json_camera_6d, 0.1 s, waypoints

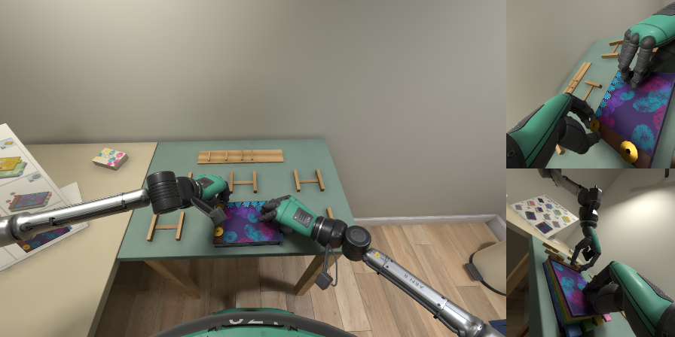R 33 135 577, -55 21 81, -65 -71 -26, 0, tips 14 50 121, 23 52 126, 3 53 127, -13 47 122, -27 49 109. L -95 103 591, 0 64 77, -49 67 -55, 15, tips 16 -29 124, 23 -63 125, 5 -55 124, -10 -42 57, -22 -41 51. Base. Head 0 48. Camera 566, 0 -64 -77
{"right": {"position": [0.033, 0.135, 0.577], "rotation": [-0.522, 0.667, -0.531, -0.651, -0.714, -0.258], "gripper": 0.000, "thumb": [0.014, 0.050, 0.121], "index": [0.023, 0.052, 0.126], "middle": [0.003, 0.053, 0.127], "ring": [-0.013, 0.047, 0.122], "little": [-0.027, 0.049, 0.109]}, "left": {"position": [-0.095, 0.103, 0.591], "rotation": [0.870, 0.381, -0.312, -0.492, 0.671, -0.554], "gripper": 0.015, "thumb": [0.016, -0.029, 0.124], "index": [0.023, -0.063, 0.125], "middle": [0.005, -0.055, 0.124], "ring": [-0.010, -0.042, 0.057], "little": [-0.022, -0.041, 0.051]}, "base": [0.000, 0.000, 0.000], "head": [-0.002, 0.834]}

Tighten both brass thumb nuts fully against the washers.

{"right": {"position": [0.033, 0.143, 0.586], "rotation": [-0.526, 0.660, -0.536, -0.657, -0.716, -0.237], "gripper": 0.000, "thumb": [0.016, 0.048, 0.122], "index": [0.021, 0.044, 0.124], "middle": [0.004, 0.046, 0.124], "ring": [-0.013, 0.047, 0.122], "little": [-0.027, 0.049, 0.109]}, "left": {"position": [-0.092, 0.103, 0.591], "rotation": [0.871, 0.379, -0.312, -0.491, 0.672, -0.554], "gripper": 0.016, "thumb": [0.017, -0.029, 0.124], "index": [0.023, -0.065, 0.125], "middle": [0.005, -0.057, 0.124], "ring": [-0.010, -0.041, 0.057], "little": [-0.021, -0.041, 0.052]}, "base": [0.000, 0.000, 0.000], "head": [-0.005, 0.833]}
